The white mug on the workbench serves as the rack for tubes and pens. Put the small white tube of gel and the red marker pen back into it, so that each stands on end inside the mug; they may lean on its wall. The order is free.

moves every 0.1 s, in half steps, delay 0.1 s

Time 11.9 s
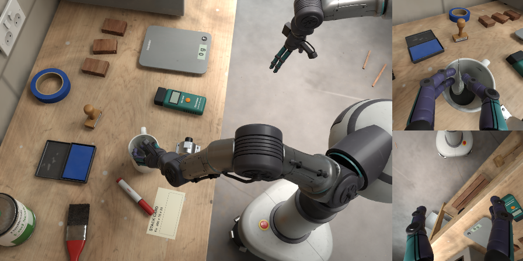C564 R565693398500600500421500439083t500450596i508549597m492549597e620640393 L470716340437559551565505576008t500511595i508492597m492492596e531647311

L501476498500496500500t500508500i500491500m500491500
L503468492506486496500t500511500i500489500m500489500
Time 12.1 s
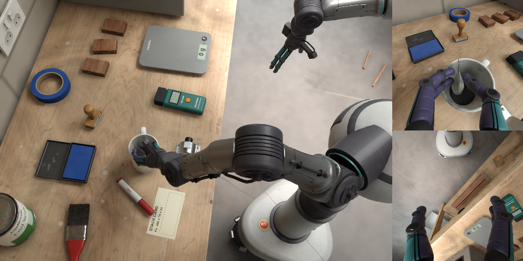C564 R565693398500600500421500439083t500450596i508549597m492549597e620640393 L470715340437559551565505575011t500512596i508490597m492490597e531646311

L504468489512478491500t500507500i500491500
L503476486512472489500
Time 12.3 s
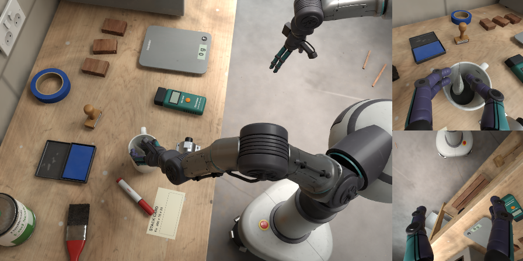C564 R565693398500600500421500439083t500450596i508549597m492549597e620640393 L470712339435559549562503579023t500518596i508484597m492484597e533644311

L503488486513468488500
L503496484515466488500
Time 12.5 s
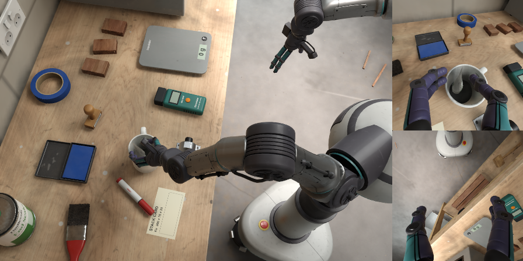C564 R565693398500600500421500439083t500450596i508549597m492549597e620640393 L470709338433559545554497584030t500522596i508480597m492480597e535642311

L503500484515466488500e510492531
L503502484515466488500e509494539
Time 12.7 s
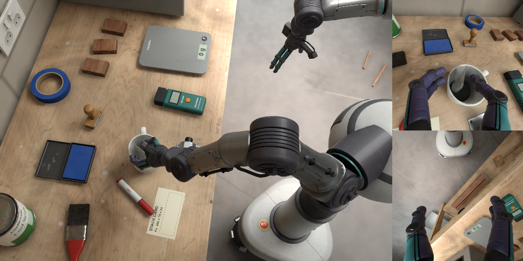C564 R565693398500600500421500439083t500450596i508549597m492549597e620640393 L471709336430560539542490590031t500522596i508479597m492479597e536641313

L503502484515466488500e508496537
L503504484515466488500e508498532
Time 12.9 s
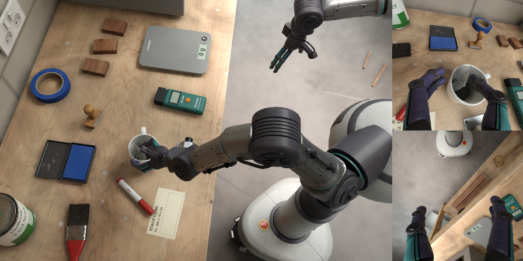C564 R565693398500600500421500439083t500450596i508549597m492549597e620640393 L471709334428561534530483594032t500522596i508479597m492479597e537640317

L503504484515466488500e508502532
L501504485515468488500e508502530
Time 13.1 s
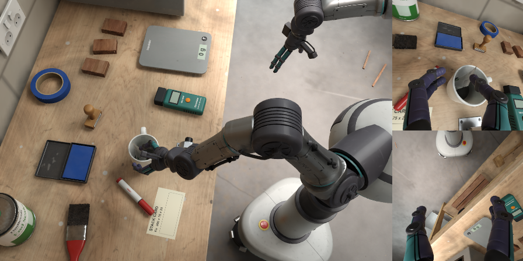C564 R565693398500600500421500439083t500450596i508549597m492549597e620640393 L471709332427562528516477596032t500522596i508479597m492479597e538640320

L501504485513468488500e507502528
L503504486513466488500e507502524
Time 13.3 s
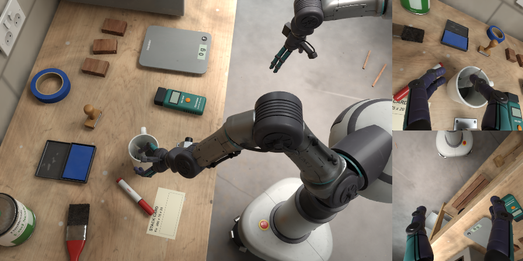C564 R565693398500600500421500439083t500450596i508549597m492549597e620640393 L472710331427564522503471596032t500522596i508479597m492479597e539640324

L503504484515466488500e505502515
L503504484515466488500e503502510
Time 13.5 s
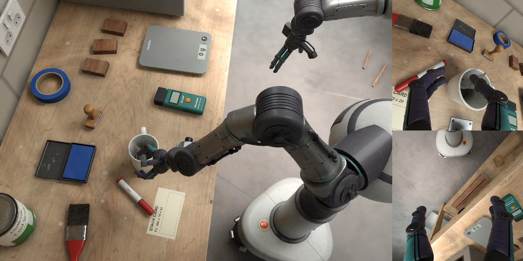C564 R565693398500600500421500439083t500450596i508549597m492549597e620640393 L472711329427567516490466594032t500522596i508479597m492479597e540640326

L503506486515468488500e500502506
L502506488515468488500e497500501
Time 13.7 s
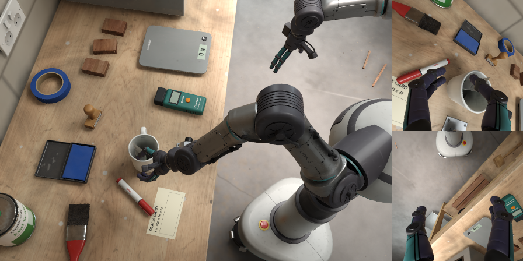C564 R565693398500600500421500439083t500450596i508549597m492549597e620640393 L472711327429569511476462589032t500522596i508479597m492479597e540641327

L501506485515466488500e498500495
L501504485515466488500e497500490
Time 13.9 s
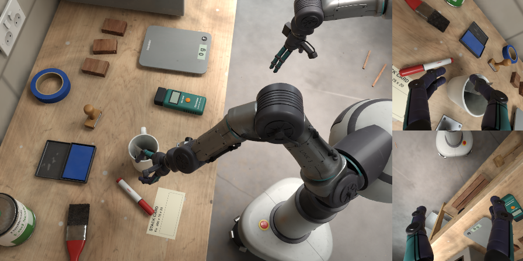C564 R565693398500600500421500439083t500450596i508549597m492549597e620640393 L472712326431572506464458583032t500522596i508479597m492479597e540641327

L503506486513466488500
L503506486513468488500
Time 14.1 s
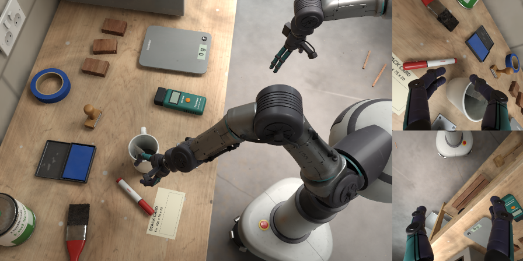C564 R565693398500600500421500439083t500450596i508549597m492549597e620640393 L472713324433575502452455575032t500522596i508479597m492479597e540641326

L500506487515468488500
L500506487515466486500
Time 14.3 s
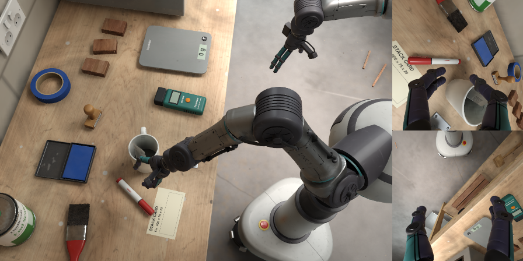C564 R565693398500600500421500439083t500450596i508549597m492549597e620640393 L473713323437578497441454567032t500522596i508479597m492479597e539641325

L503508486515466486500e489502471
L503508486515468488500e488504473
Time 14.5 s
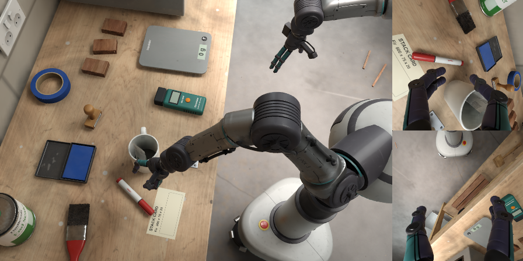C564 R565693398500600500421500439083t500450596i508549597m492549597e620640393 L473714321442581494431454555032t500522596i508479597m492479597e538641322

L501508485514466490500e489506477
L500508487515466488500
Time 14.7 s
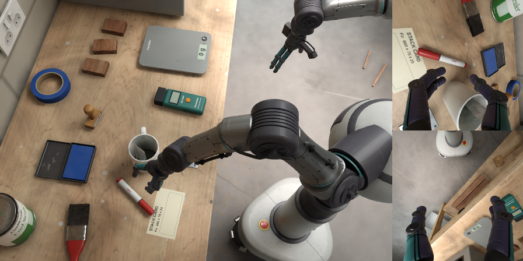C564 R565693398500600500421500439083t500450596i508549597m492549597e620640393 L473715320446584492422454544032t500522596i508479597m492479597e537641319

L500508487515468488500
L502508488515468488500
